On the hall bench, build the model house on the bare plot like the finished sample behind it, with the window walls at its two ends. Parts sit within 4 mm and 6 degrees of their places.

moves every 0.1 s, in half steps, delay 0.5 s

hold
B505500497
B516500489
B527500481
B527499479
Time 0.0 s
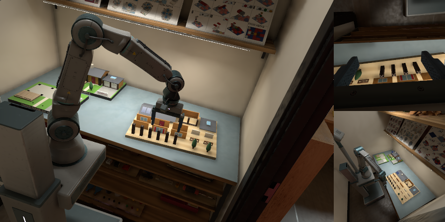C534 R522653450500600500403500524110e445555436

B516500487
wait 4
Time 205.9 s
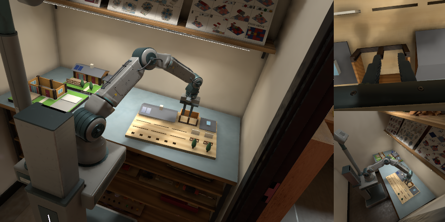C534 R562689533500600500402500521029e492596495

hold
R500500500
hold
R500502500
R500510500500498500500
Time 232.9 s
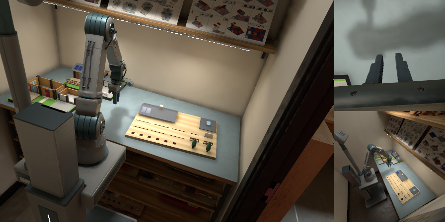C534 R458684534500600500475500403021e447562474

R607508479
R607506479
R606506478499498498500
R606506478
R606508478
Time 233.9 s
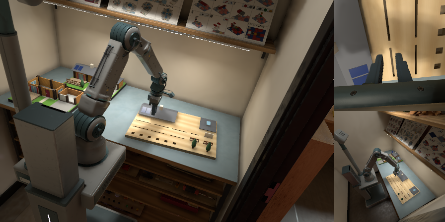C534 R515687522500600499477499403021e473568476

R606508478
R606508478502498499500
R606510480
R604510479
R604510479e557558499
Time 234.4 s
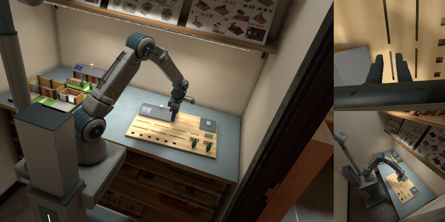C534 R544689516500600500478500402021e489577476

R602510478
R594510482
R580510483499498498500
R563510487
R544510492
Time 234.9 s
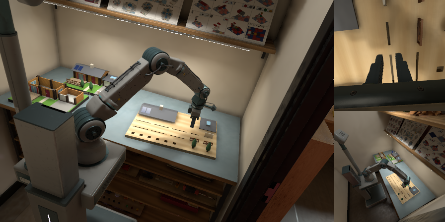C534 R572691510500600500479500402021e505590474

R526508495502500499500
R512506496
R504504499
hold
hold
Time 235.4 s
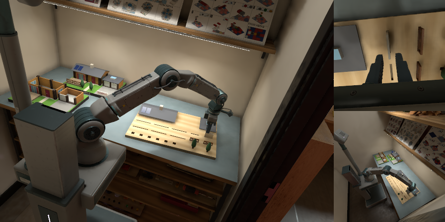C534 R592694506500600499480499402021e517606473

R498500501
hold
hold
hold
R499508498
R499516498
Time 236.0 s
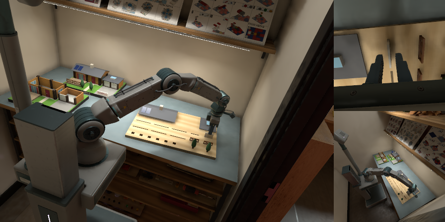C534 R594695505500600500480500402021e518607472

R499526498
R498528501
R498524501
R500516500
R500508500
R500504500
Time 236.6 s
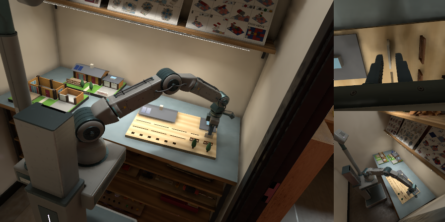C534 R594697505500600500480500402021e519608472

R500502500501500502479
hold
hold
hold
hold
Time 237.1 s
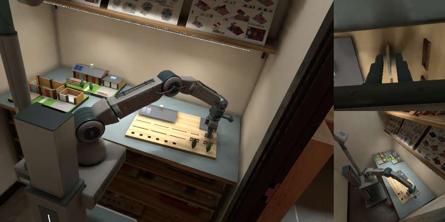C534 R594702505500600500480500402021e520610473

hold
R500490500
R497480500
R487468502
R470464507
R442464513
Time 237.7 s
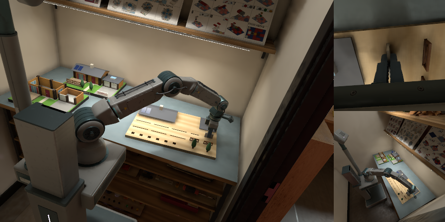C534 R594702505500600501480500402003e520611472

R416468518498502501500
R402470519
R396476521e434430512
R394482520500500503500e433436511
R393484521
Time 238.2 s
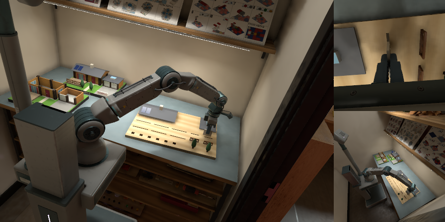C534 R587695507500600501480501402003e515601472

R394484520500502503500
R394486522
R394488522
R394488522501500502500
R393488521501502502500
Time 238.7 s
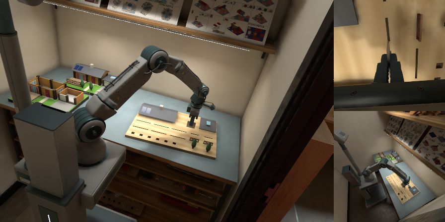C534 R559689512499600500479500402003e497583475

R393490521
R392492524
R394492522500500503500
R393492521
R393492521500502503500e445482497
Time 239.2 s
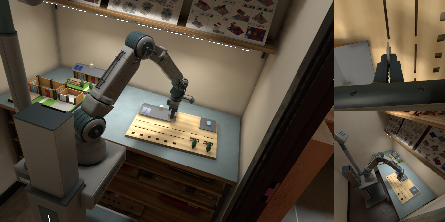C534 R530686518498600501478501403003e481571474

R394492522e446484498
R394492522e451486495
R393492521501500502500e455486494
R393494521501502502500e456490495
R391494522500502503500e459492499
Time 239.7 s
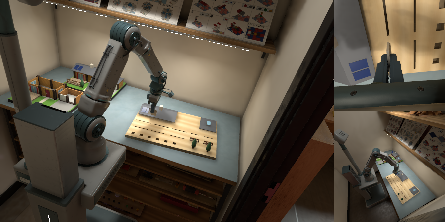C534 R501684524497600501477500403003e466565473

R392494524
R393494521
R393496521501500502500
R392496524
R394496522501502502500
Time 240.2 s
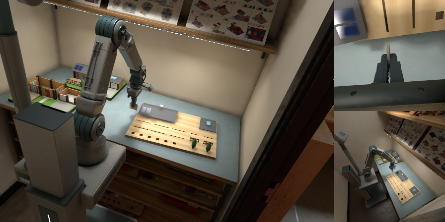C534 R473682530496600501475500403003e454562472

R393496521500502503500
R393496521
R392496524501500502500
R391498522501502502500
R393498521
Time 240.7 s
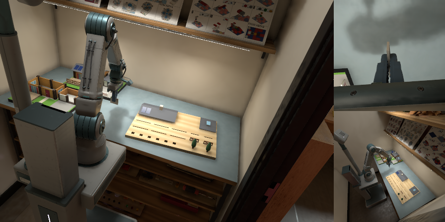C534 R444681536495600502475501403003e444561473

R393498521
R393500521501500502500e452518519
R394502520e450522520
R402506519500502503500e453524521
R414508519
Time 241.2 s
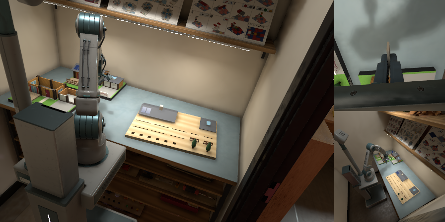C534 R415680542494600502474501404003e433564477

R432510513501500502500
R452512509
R474516505501500502500
R490518503
R498514501
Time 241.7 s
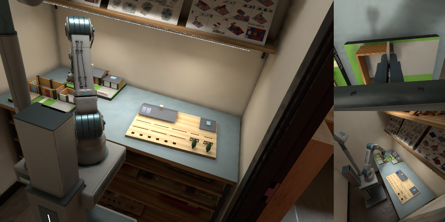C534 R388681547493600502473500404003e420570483

R502508499
hold
hold
hold
R501500502
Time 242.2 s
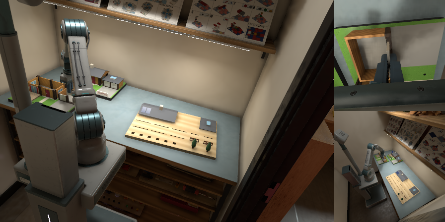C534 R381685549493600503473501404003e416573486

R503504500
R504506499
R503504498
R502504499
R502506499499500498500
hold
R502504499
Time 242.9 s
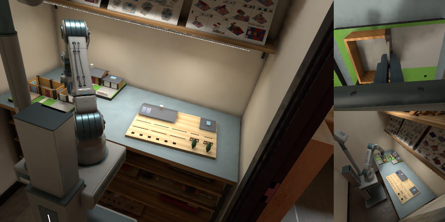C534 R381686549493600503473501404003e417574486

hold
R503502500
R503504500
R502504499499500498500
R500506500499500496500
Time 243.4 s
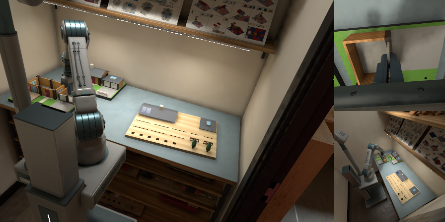C534 R382687548493600502473500404003e416574487

R500508500500500493500
R498510501498500491500
R498510501497500492500
R500510500
R500510500
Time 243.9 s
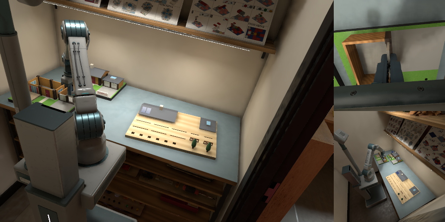C534 R382688548494600502473500404003e416575487

R500510500
R500510500
R500508500
R500508500
R500510500
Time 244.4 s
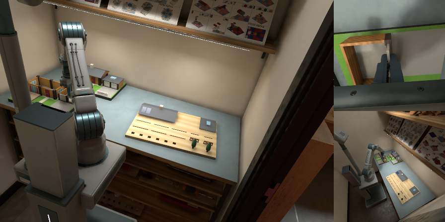C534 R382691549499600500473500404003e413577489

R500510497
R502510499
R500510500
R500510500
R500510500
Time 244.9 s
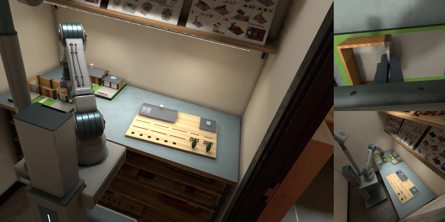C534 R381694549499600500473500404003e412578490

R502508499
R500508500
R500508500
R500508500
hold
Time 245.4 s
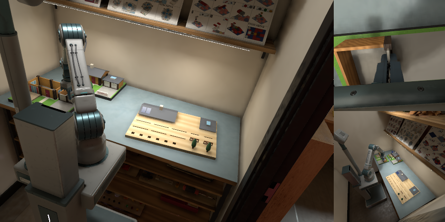C534 R381697549499600500473500404003e411580491

hold
hold
hold
R500502500500500500518
hold
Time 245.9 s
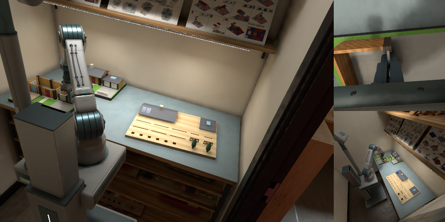C534 R381698549499600500473500404003e411580492

hold
hold
hold
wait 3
R502486499
R502472499
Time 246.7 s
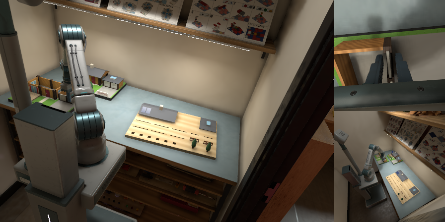C534 R381699549499600500473500404021e411581492

R509458498500502500500
R520450500502504499500
R549452498503510500500
R579460495502516503500
R599472495502520503500
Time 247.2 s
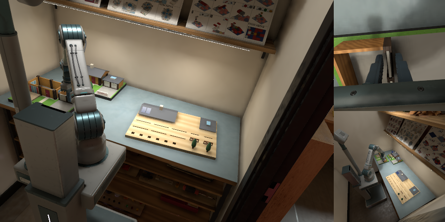C534 R381697549499600500473500404021e412579491

R605480496504520502500
R605486493504520502500
R608490494504522502500e539478478
R609494495504522502500
R606496495504520502500
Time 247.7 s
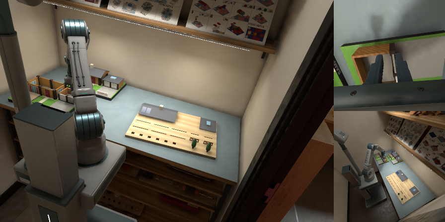C534 R394685548498600502464502407021e421570484

R608498494504520502500
R608498494504522502500
R608500494504522502500
R608500494504522502500
R608502494504522502500
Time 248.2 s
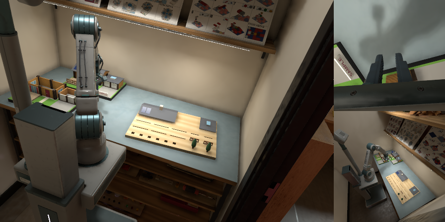C534 R423683546497600507447504416021e433565478

R608502494504520502500
R608504494504520502500
R609504495504522502500
R608504494504522502500e537510509
R608506494504522502520
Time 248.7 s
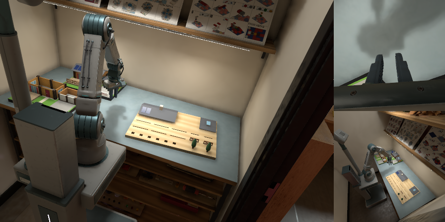C534 R452683544496599511431506428021e445563476

R608506494504522502500
R608506494504522502500
R608506494504520502500
R608506494504520502500
R608508494504522502500
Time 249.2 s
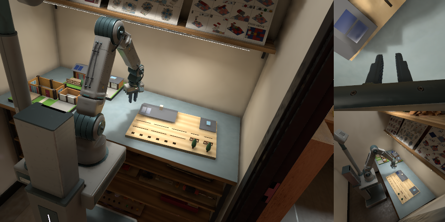C534 R481684543496599516418506444023e457565478

R608508494506522501500
R607508492506522501500
R607508492504520502500
R608508494504520502500e551536514
R608508494504522502500
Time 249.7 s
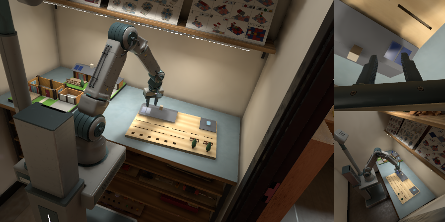C534 R510685541497598520408506461041e471570480

R608508494504522502500
R608510494504522502500
R608510494506522501500
R605510493506520501500
R607512492504520502500
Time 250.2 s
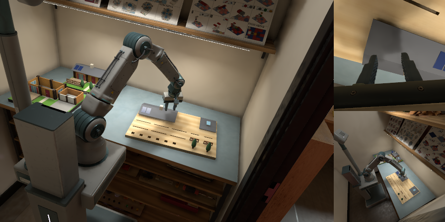C534 R539687539500597524402505480041e486579483

R608514494504522502500
R602516496504520502500
R594516494506518501500
R581516494506516501500
R562516496503514500500
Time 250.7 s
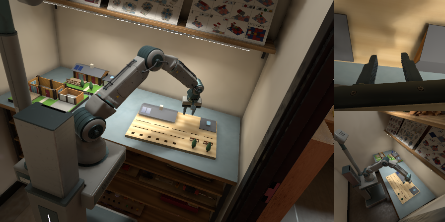C534 R568690537503596527400503500041e502594483

R539516498503508500500
R523514500502504499500
R512510499
R504506499
R500502500
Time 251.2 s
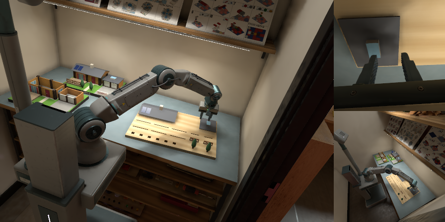C534 R593694536506595530402500517041e516613482

hold
hold
R498508501
R498516501
R500520503
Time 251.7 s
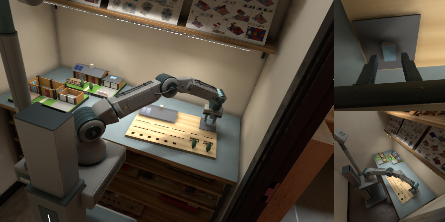C534 R598697535507595530402501520041e518618481

R501516502
R500510500
R500504500
hold
R500500500500500500460
hold
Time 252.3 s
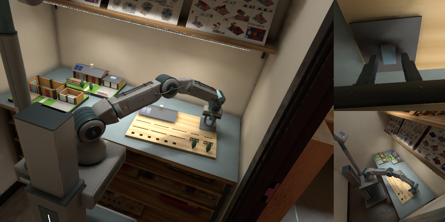C534 R598700536507595530402501520041e518620482

hold
hold
hold
hold
R497488500
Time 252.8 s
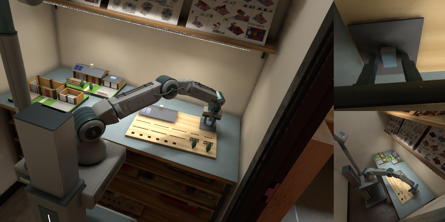C534 R598701536507595530402501520023e518620482

R493472500500498500500
R471454505500494500500
R445444507500490500500e460426510
R420446510500484500500
R404456512498482501500
R397466513498480501500
R394472512498480501500
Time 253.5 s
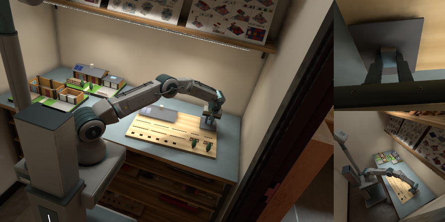C534 R596697536507595530402501519023e516615481

R391478512500478500500
R391482512500478500500
R391486512498478501500
R392488514498480501500
R392488514500480500500
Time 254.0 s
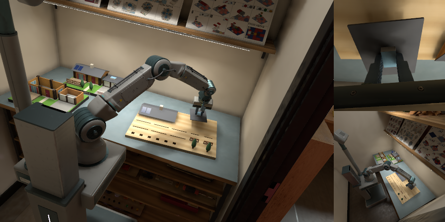C534 R573686539502595531400501504023e501592482

R391490512501478502500
R391492512500478503500e451468495
R391494512498478501500
R390494513500480500500
R391492512500480500500
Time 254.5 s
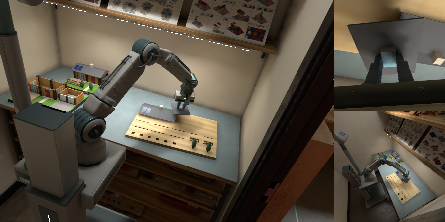C534 R544682543496595531401501484023e487578479

R391494512500478500500
R392496514498478501500
R390498513500478503500
R391498512501480502500
R391498512500480500500
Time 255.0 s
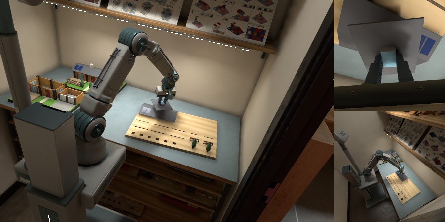C534 R514680546490595530406501465023e474570477

R391498512500478500500
R391498512500478500500
R391498512501478502500
R391498512501478502500
R391500512498480501500e460500510
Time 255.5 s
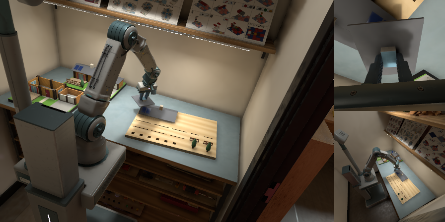C534 R485679549484595527415501447023e464565475

R390500513498480501500e457502513
R388500512500478500500
R393500511501478502500
R393500511501478502500
R391502512500478500500
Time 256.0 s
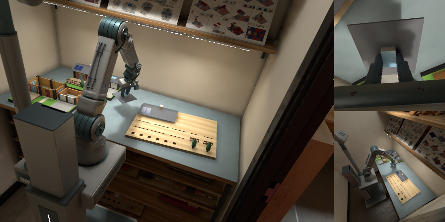C534 R455679552479595523428501431023e454564477

R388502512500480500500
R391504512501480502500
R393504511501478502500
R393504511500478500500
R393506511500480500500
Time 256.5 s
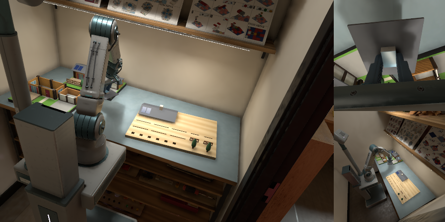C534 R426679556474595518443500418023e444566481

R402510509500482500500
R413510508501482502500
R432512506501486502500
R452514503500490500500
R474518502e480514513
